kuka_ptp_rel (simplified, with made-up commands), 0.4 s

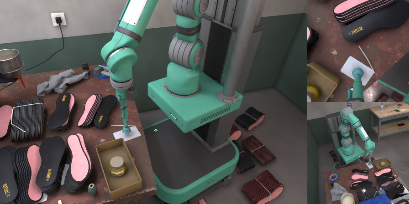R joints -18 3 8 129 -12 47 58, 402 115 20, -1 0 -100, -79 -62 1, 40. Torso joints 328. Camera 633 675 637, -41 -66 -63, -86 52 1

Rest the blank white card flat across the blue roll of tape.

PTP_REL {A1 -0.31, A2 2.28, A3 1.28, A4 0.41, A5 0.55, A6 -4.64, A7 2.62}
GRIP(0.0)
SET_torso({t1 1.8})
